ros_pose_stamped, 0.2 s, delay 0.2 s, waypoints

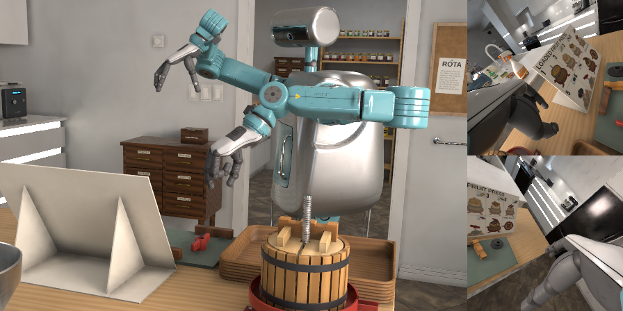R 457 -4 423, 1 0 -100, 100 0 1, 96, tips 15 -12 123, 21 106 124, 4 106 125. L 376 447 237, 10 -18 -98, -88 -48 0, 21, tips 15 -22 124, 15 -72 125, 6 -43 74. Base. Camera 518 1595 506, -14 -97 -18, -99 14 3
right_pose: {position: {x: 0.4571, y: -0.0039, z: 0.4231}, orientation: {x: 0.707, y: 0.707, z: 0.002, w: 0.002}}
right_gripper: {position: 0.0960}
right_thumb: {thumb_x: 0.0150, thumb_y: -0.0120, thumb_z: 0.1231}
right_index: {index_x: 0.0212, index_y: 0.1056, index_z: 0.1243}
right_middle: {middle_x: 0.0040, middle_y: 0.1063, middle_z: 0.1253}
left_pose: {position: {x: 0.3764, y: 0.4472, z: 0.2368}, orientation: {x: 0.857, y: -0.505, z: 0.091, w: 0.052}}
left_gripper: {position: 0.0210}
left_thumb: {thumb_x: 0.0151, thumb_y: -0.0217, thumb_z: 0.1239}
left_index: {index_x: 0.0155, index_y: -0.0721, index_z: 0.1250}
left_middle: {middle_x: 0.0064, middle_y: -0.0433, middle_z: 0.0738}
base: {forward: 0.0000, left: 0.0000, turn_left: 0.000}

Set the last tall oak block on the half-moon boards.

right_pose: {position: {x: 0.4575, y: -0.0039, z: 0.4238}, orientation: {x: 0.707, y: 0.707, z: 0.000, w: 0.000}}
left_pose: {position: {x: 0.4702, y: 0.3476, z: 0.1790}, orientation: {x: 0.732, y: -0.674, z: 0.071, w: 0.066}}
left_gripper: {position: 0.0203}
left_thumb: {thumb_x: 0.0153, thumb_y: -0.0214, thumb_z: 0.1239}
left_index: {index_x: 0.0155, index_y: -0.0720, index_z: 0.1250}
left_middle: {middle_x: 0.0064, middle_y: -0.0433, middle_z: 0.0740}
base: {forward: 0.0000, left: 0.0005, turn_left: -0.001}
